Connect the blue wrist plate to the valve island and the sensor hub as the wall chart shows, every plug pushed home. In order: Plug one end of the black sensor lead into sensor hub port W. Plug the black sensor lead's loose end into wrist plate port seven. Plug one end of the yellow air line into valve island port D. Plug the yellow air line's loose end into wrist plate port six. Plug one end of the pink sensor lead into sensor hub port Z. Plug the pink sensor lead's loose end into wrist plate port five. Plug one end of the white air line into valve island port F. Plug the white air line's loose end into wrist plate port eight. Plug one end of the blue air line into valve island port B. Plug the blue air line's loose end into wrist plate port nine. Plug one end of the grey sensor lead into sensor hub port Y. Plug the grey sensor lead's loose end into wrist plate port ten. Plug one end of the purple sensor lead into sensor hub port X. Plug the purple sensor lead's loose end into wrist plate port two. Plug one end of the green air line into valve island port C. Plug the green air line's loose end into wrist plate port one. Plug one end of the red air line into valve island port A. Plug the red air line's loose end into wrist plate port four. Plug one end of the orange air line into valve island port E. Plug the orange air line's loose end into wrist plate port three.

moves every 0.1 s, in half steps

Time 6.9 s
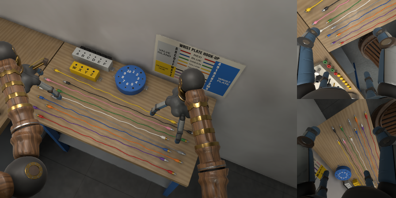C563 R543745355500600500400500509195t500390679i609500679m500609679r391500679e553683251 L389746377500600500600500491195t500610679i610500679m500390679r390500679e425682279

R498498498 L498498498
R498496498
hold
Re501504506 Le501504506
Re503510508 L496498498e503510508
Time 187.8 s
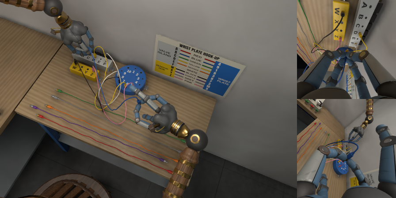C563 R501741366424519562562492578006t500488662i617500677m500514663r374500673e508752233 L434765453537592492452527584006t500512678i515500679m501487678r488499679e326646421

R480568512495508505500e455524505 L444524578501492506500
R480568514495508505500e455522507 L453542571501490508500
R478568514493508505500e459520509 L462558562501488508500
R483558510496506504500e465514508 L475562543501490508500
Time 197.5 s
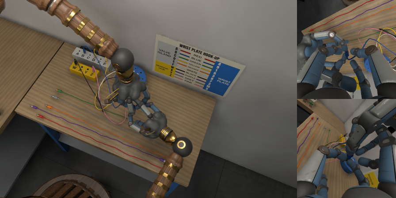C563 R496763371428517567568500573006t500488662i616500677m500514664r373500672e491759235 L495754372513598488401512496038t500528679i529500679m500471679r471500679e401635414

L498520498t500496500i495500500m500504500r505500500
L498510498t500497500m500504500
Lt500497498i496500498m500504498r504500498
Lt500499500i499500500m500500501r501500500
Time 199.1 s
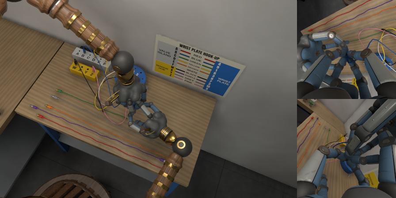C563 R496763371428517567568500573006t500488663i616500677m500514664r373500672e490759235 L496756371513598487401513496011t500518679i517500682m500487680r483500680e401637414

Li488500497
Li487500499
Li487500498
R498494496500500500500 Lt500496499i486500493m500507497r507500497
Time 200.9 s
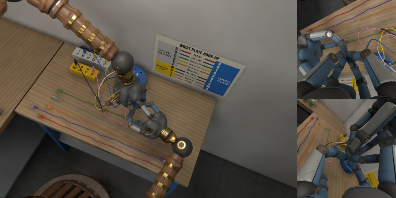C563 R496763371428517567568500573014t500484663i616500677m500517663r374500673e490759235 L496757372513598488401513496007t500516678i511500682m500490678r484500679e401637414

R496498500t500491500i517500490m500506500r488500492
Rt500492500i517500490r491500494
Rt500498500i514500491r489500491
Rt500501500i514500491r490500492
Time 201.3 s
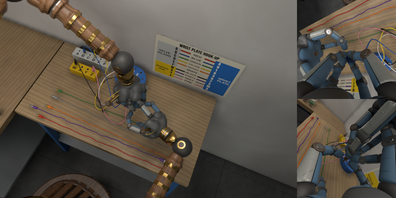C563 R496763371428517567568500573027t500476663i626500672m500522663r363500665e490759235 L496757371513598488401513496007t500516678i511500682m500490678r484500679e401637414

Rt500502500i516500489r491500492
Rt500502500i518500487r492500493
Ri520499485r495500496
R501494494i522499483r496500496 L494504501
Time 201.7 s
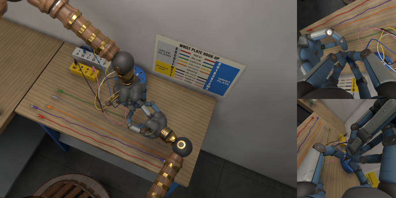C563 R496764371428518567568500573025t500478663i628500671m500523663r355500659e491759235 L496756371513598488401513496007t500516678i511500682m500490678r484500679e402636414

R510492485i522500482r498500498 L489508507
R523488475i524500480r499500499 L480514516
R536484464i529500474 L473516525
R548484453500498498500t500501500i524500482m500498499e533486478 L468520534498498500500e470512515
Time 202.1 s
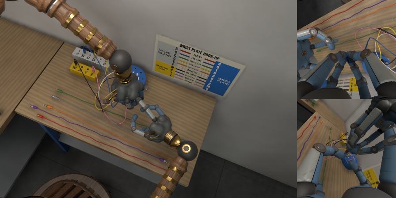C563 R501763366429520567568500573025t500478663i629501670m500523663r354500657e492759233 L493758374513599489401512496007t500516678i511500682m500490678r484500679e399637415

R563486445497496492500t500503498i516499489m500494496r503500503e554476470 L462524548500496500500
R565492445492494483500t500501500i513497490m500498499r501500500e566468472 L465524558500494500500
R551506462487494476500m500500501e571462478 L473512561500492502500
R539512474483492474500r498500498 L476506564502492504500
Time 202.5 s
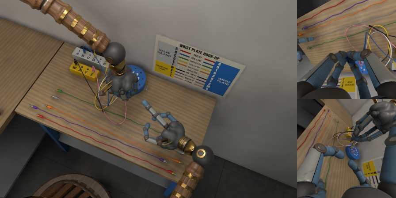C563 R514762356430534563566497575020t500479662i646500658m500520662r358500661e504752226 L487762386512599490401511492007t500516678i511500682m500490678r484500679e392638418

R537514478481492472500m500501501 L480504564504490504500
R539512478481492472500r495500496 L484504565504490504500
R537512478481492472500r496500496 L486502565503490506500e498508502
R537512478481494470500i502500498r498500498 L486500565505488507500e500502500
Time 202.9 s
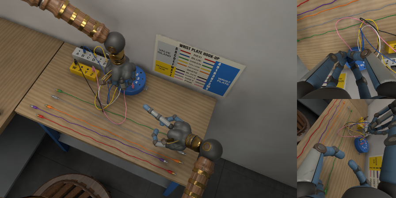C563 R525767350437559551560494580021t500479663i644500659m500520663r354500658e518744224 L483764403508599493402507484007t500516678i511500682m500490678r484500679e388640419

R537512478481494470500 L488500565505490505500e498508502
R537512478479494469500 L486502565504490504500e500512502
R535512478479492469500 L486502565504488504500e504510500
R535512480481492472500 L488502567504488504500
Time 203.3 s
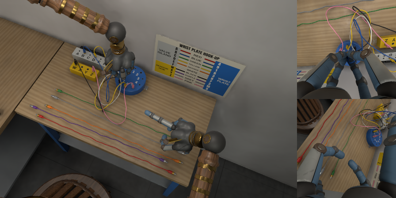C563 R534771345451579537554494584021t500479663i644500659m500520663r354500657e529734223 L481764418505600496403503475007t500516678i511500682m500490678r484500679e387640420

R537514480481494472500 L488502565503490506500
R535514478481494470500 L488504565505490507500
R535512478481494470500e541456511 L489508563505490505500
R535514478479492469500 L489516559504490504500
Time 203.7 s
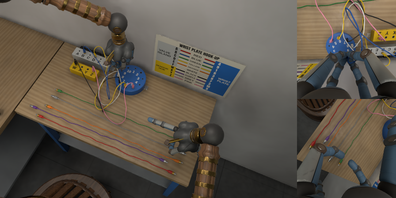C563 R543775340469592523548495588021t500479663i644500659m500520663r354500657e537726223 L479766433500600498405500468007t500516678i511500682m500490678r484500679e387644420

R535514480479492469500 L489528555504492504500e517532496
R535516480481494472500 L492542547504494502500e525540495
R535520480481494472500 L496552538504494500500e525548495
R533536480481494472500 L497554524504496500500
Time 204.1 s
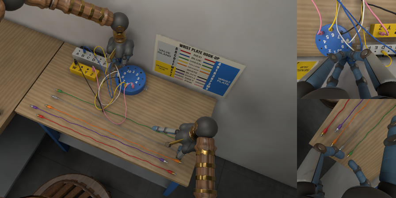C563 R553781335489599507542498591021t500479663i644500659m500520663r354500657e543718226 L478776443498600499407498463007t500516678i511500682m500490678r484500679e391652419

R526564483485494476500 L499546512
R518578488490496483500 L498536504
R507570493495498491500e494514515 L498524502
R498554498498500496500 L498512500
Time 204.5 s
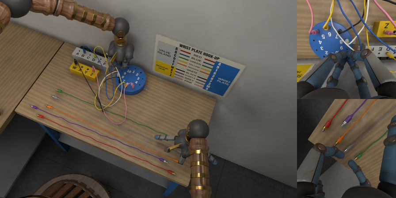C563 R557797332499600500540500592021t500479663i644500659m500520663r354500657e543719228 L478784444498600500407498463007t500516678i511500682m500490678r484500679e393659419

R496538500
R496522500
L496498500
hold
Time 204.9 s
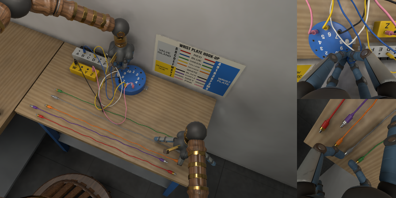C563 R557801332500600500540500592021t500479663i644500659m500520663r354500657e542722229 L478784444498600501407498463007t500516678i511500682m500490678r484500679e393659419

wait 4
R496498502
R494496503
hold
hold
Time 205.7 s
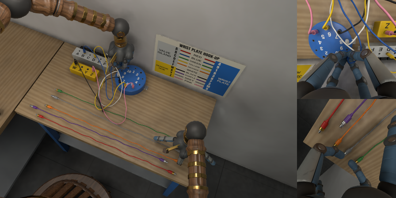C563 R556801333500600500540500592021t500479663i644500659m500520663r354500657e542722229 L478784444498600500407498463007t500516678i511500682m500490678r484500679e393659419

R500520498 L496508498496500498500
R502542498500502500500 L496516496495500495500
R500542500 L496516498e506520497
R498530500 L498510502
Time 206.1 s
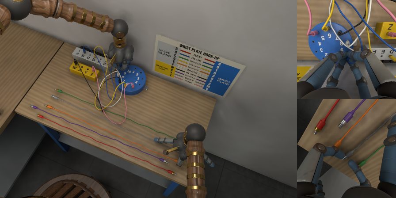C563 R557808333500600500541500591021t500479663i644500659m500520663r354500657e540724230 L478787444500600498407499463007t500516678i511500682m500490678r484500679e392662419

R498518500 L498508502
R496512498 L498508500
R498514500t500499502 L498508500
R498512500 L498508498
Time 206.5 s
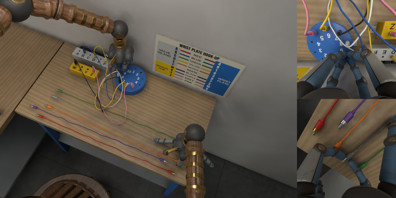C563 R557809333499600499541501591020t500481661i644500659m500520663r354500657e540724231 L478789444500600498407499463007t500516678i511500682m500490678r484500679e393663418

Rt500498503
Rt500497503
hold
Rt500497504
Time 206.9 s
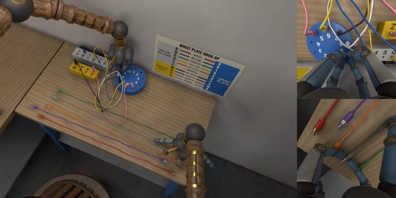C563 R557809333499600498541502591020t500481661i644500659m500520663r354500657e540724232 L478789444500600498407499463007t500516678i511500682m500490678r484500679e393664418

Rt500500503i502500498m500497500
Rt500503501m500495500 L498508500
Rt500504501m500495500 L498514500
Rt500504501m500495500 L498516498
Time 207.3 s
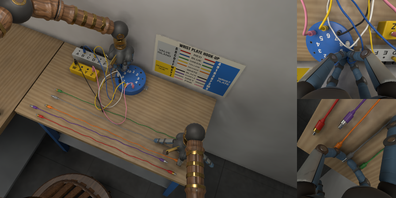C563 R557809333499600498541502591010t500486661i643500660m500516663r354500657e540724232 L478790444500600498407499463007t500516678i511500682m500490678r484500679e393665418

Rt500503502m500495500 L496520498
Rt500497502m500499499 L496520498
Rt500500499i501500499m500494495r503500503 L496518500
Rt500504496i498500502m500489491r507500506 L496510500
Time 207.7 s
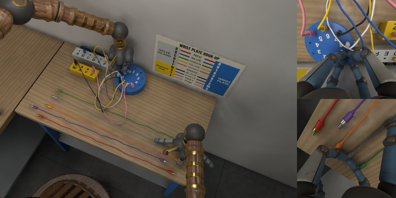C563 R557809333499600499541502591007t500488660i643500661m500514663r354500658e540724232 L478791444500600498407499463007t500516678i511500682m500490678r484500679e393666418

Rt500506496i494500505m500486489r507500506 L496504500
Ri492500506r508500506
Ri491500506r508500506
Rt500506496i493500505m500485489r508500506
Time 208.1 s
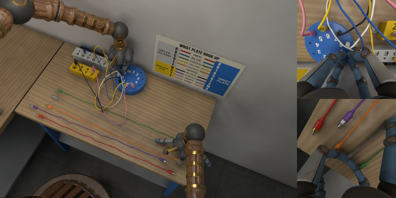C563 R557809333499600499541502591007t500488660i637500665m500515663r365500667e540724232 L478791444500600498407499463007t500516678i511500682m500490678r484500679e393666418

Ri492500506r508500505
Ri492500505r508500505
R498508498t500506496i492500506r508500505 Lt500486492i472500482m500522486r523500486
R498500498r508500505 L496502500t500491494i481500486m500514490r516500490
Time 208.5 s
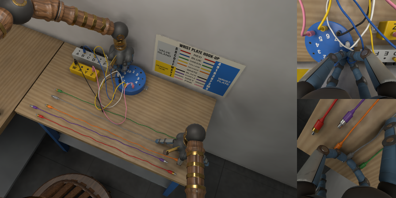C563 R557809333498600499541501591007t500488660i635500667m500515663r375500673e540724231 L478791444500600498407499463007t500516678i511500682m500490678r484500679e393666418

R498486498 L496498498t500499498i498500494m500499497r504500496
R498462498502500498500e513486495 Lt500505501i512500499m500489501r494500500
R496438500502500500500e519476496 Lt500506501i512500498m500488501r493500500e511502495
R492416501504500504500e518474498 Lt500506502i512499500m500490502r493501501
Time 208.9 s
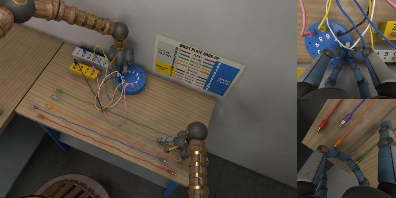C563 R556800333498600501541500591007t500487661i628500672m500514663r379500676e542722229 L478791444500600498407499463022t500521678i520500678m500480678r479500678e393665418

R490400503505500511500e520472498 L498494500t500505501i505500500r497500501
R487396507506500517500e520474500 L496486500i501500501m500499501
R485396510508498521500e518476504 L496472500
R483396510509498523500e515476506 L496456498500502500500i499500500r501500500
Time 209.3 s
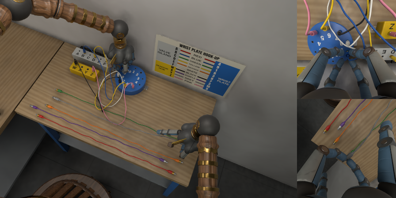C563 R554777335486599507540499592007t500487661i627500672m500514663r379500676e545716227 L478787444500600498407499463028t500525679i523500679m500477679r477500679e392662418

R483398510509500525500e515478508 L495442493500506498500t500504500i503500500m500497500r497500500
R483398508509500525500e517478512 L488434482503516494500t500508500i508500500m500491500r492500500
R481396510511498525500e516478514 L483432470503528490500t500501500i503500500m500497500r497500500
R480396512511498525500e518474514 L480432465503534488500t500503500i506500500m500494500r494500500
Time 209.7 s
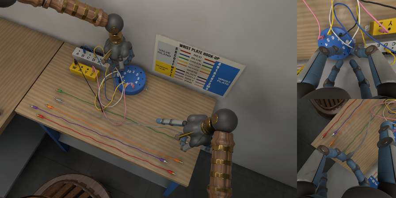C563 R550754337468594514540499592007t500487661i627500672m500514663r379500676e548712227 L476772439505600500403505478038t500529679i528500679m500472679r472500679e385650421

R480398512511498525500e529450507 L480436463503534490500t500507500i509500500m500491500r491500500
R482396512513496524500e527450507 L484444462503532490500t500514500i514500500m500485500r486500500
R485396510514496522500e517468512 L489452460503532488500t500516500i517500500m500483500r483500500
R481398510516494522500e512480518 L491462457503534488500t500513500i514500500m500486500r486500500
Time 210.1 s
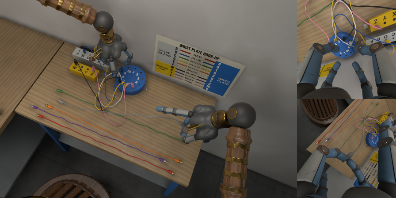C563 R546731340453585522538497593007t500487661i627500672m500514663r379500676e553703228 L474760431514599502401514504070t500545679i544500679m500456679r456500679e374638422

R480398512518492522500e510486519 L493470453503534490500
R480398512520490520500e510486521 L498482449501532490500
R480398512520490518500e510484521 L502490448503532490500
R480398512520490518500e509484523 L505498444503534488500
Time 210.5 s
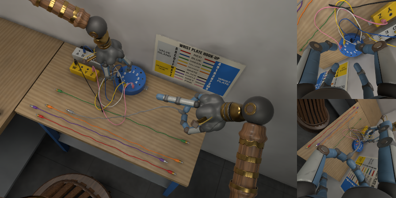C563 R542708343440574530532488594007t500487661i627500672m500514663r379500676e555699230 L475757419522598501407521530080t500550679i550500679m500450679r450500679e369635423

R480396512520490518500e511482527 L505502442503534488500
R478396512520490518500e511484529 L505504442503532488500
R478398512522490519500e508486531 L507504440503532488500
R480398512522490519500e508484533 L507506440503532488500
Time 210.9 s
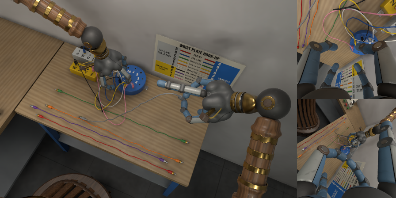C563 R538685345429561535527478594007t500487661i627500672m500514663r379500676e557695235 L477758406530595497420527554081t500550679i550500679m500450679r450500679e367636423

R480396512520490518500e508482537 L507506442503534488500
R478398512520490518500e507482539 L507506442503534490500
R478400512520490518500e507484539 L507504440503532490500
R483410510518490518500e506486537 L505504440503532488500
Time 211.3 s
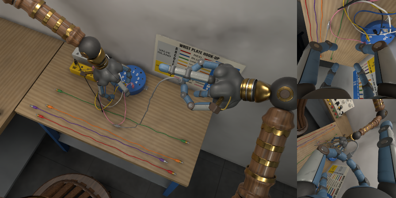C563 R534663348420546537523468592007t500487661i627500672m500514663r379500676e559691241 L480759393536593491439530573081t500550679i550500679m500450679r450500679e368638423

R483424510516492516500e504488535 L507506440503532488500
R485438508515494512500e503490529 L508510436503532488500
R487450505511496509500 L510518429503532488500
R490462503507496509500 L512530419503528490500
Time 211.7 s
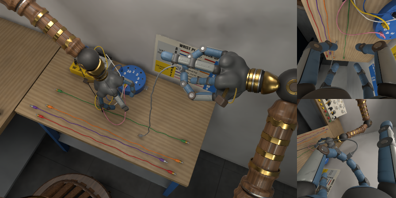C563 R531651349415538537522462590007t500487661i627500672m500514663r379500676e560688246 L482762380540590485459532585081t500550679i550500679m500450679r450500679e371643423

R492474503505498507500 L514540415503520492500
R496488504 L513540427502512496500
Re499500506 L509534445500506498500e533544494
L504524462e521532496
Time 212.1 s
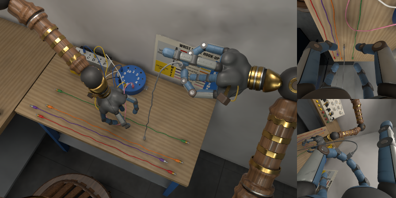C563 R531648350414534537523460589007t500487661i627500672m500514663r379500676e560688247 L486771363541589482470532590081t500550679i550500679m500450679r450500679e379654423

L501516476e517522496
L497508488
hold
hold
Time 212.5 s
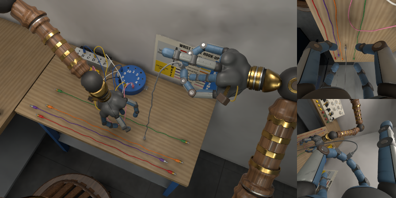C563 R531648350414534537523460589007t500487661i627500672m500514663r379500676e560688247 L486773361542589482470532590081t500550679i550500679m500450679r450500679e381657422

hold
hold
hold
hold
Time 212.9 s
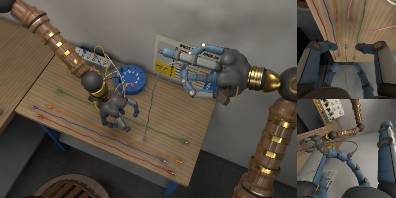C563 R531648350414534537523460589007t500487661i627500672m500514663r379500676e560688247 L486773361542589482470532590081t500550679i550500679m500450679r450500679e381657422

hold
hold
hold
hold
hold
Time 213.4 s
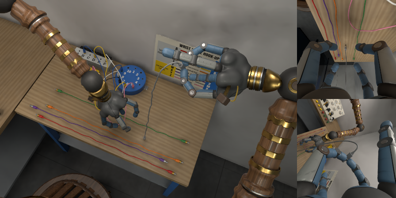C563 R531648350414534537523460589007t500487661i627500672m500514663r379500676e560688247 L486773361542589482470532590081t500550679i550500679m500450679r450500679e381657422

L507518493t500497500i498500500m500502500r502500500
L518540488502500500500t500492500i492500500m500508500r508500500
R496498500 L526558483502500502500t500487500i488500500m500513500r512500500
L533566480502500502500t500487500i488500500m500513500r512500500
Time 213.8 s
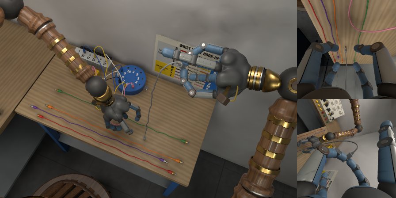C563 R531648350414534537523460589007t500487661i627500672m500514663r379500676e560688247 L489779359541590482470531590070t500544679i545500679m500455679r455500679e386665420

L539566476502500502500t500498499i495500499m500505499r505500499
L545562475502500502500t500494498i492500497m500508497r508500497e566544470
L556548472t500496500i498500500m500503500r502500500
L560532469t500493501i494500501m500506501r506500501
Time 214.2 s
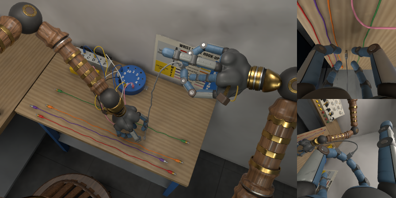C563 R531648350414534537523460589007t500487661i627500672m500514663r379500676e560688247 L501795353539591483469530590047t500533678i534500677m500467678r466500677e400675414

L547522477t500491500i491500501m500510501r509500501
L528518487t500495500i490500500m500505500r510500500
L511512495t500495500i495500500m500506500r505500500
L500510498t500499500i498500499m500503499r502500499
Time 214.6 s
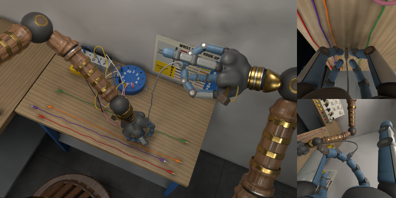C563 R531648350414534537523460589007t500487661i627500672m500514663r379500676e560688247 L509800350539591483469530590033t500526679i526500679m500473679r474500679e407680409

Lt500494497i492500496m500510496r508500496
Lt500498499i497500499m500503499r503500499
Lt500494497i491500496m500509496r509500496
R496498498 Lt500501502i503500502m500498502r497500502
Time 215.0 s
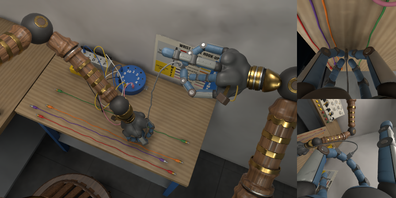C563 R531648350414534537523460589007t500487661i627500672m500514663r379500676e560688247 L509801350539591483469530590021t500521677i520500676m500480677r480500676e407681409

Lt500499502i500500503m500501502r500500503
Lt500499502i501500503r499500503
Lt500496500i497500501m500503501r503500501
Lt500495500i495500500m500505500r505500500
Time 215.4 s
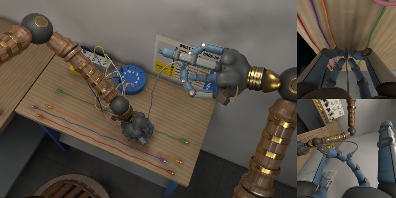C563 R531648350414534537523460589007t500487661i627500672m500514663r379500676e560688247 L509801350539591483469530590018t500519679i520500679m500481679r480500679e407681409

Lt500495500i495500500m500505500r505500500
Lt500495500i494500500m500505500r506500500
Lt500500499i497500500m500501500r506500500
Lt500497498i495500497m500506497r505500497
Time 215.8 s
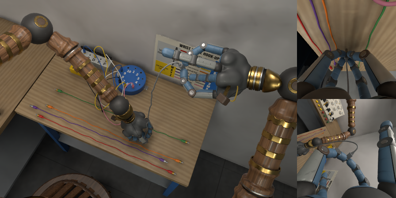C563 R531648350414534537523460589007t500487661i627500672m500514663r379500676e560688247 L509800350539591483469530590012t500516679i516500680m500484680r484500680e407681409

Lt500491495i487500492m500514492r512500492
Lt500486492i480500487m500521487r518500487
Lt500485491i478500486m500522486r521500486
Li479501487r520500488
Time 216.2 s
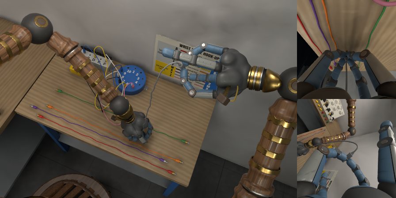C563 R531648350414534537523460589007t500487661i627500672m500514663r379500676e560688247 L509801350539591483469530590008t500514678i514500678m500487678r487500678e407681409

L496498498t500486492r519500488
hold
hold
hold
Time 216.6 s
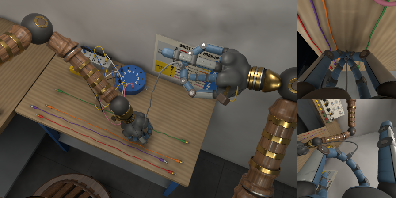C563 R531648350414534537523460589007t500487661i627500672m500514663r379500676e560688247 L509801350539591483469530590008t500514678i514500678m500487678r487500678e407681409

hold
Rt500508494i502500499
L494494501
L485472504
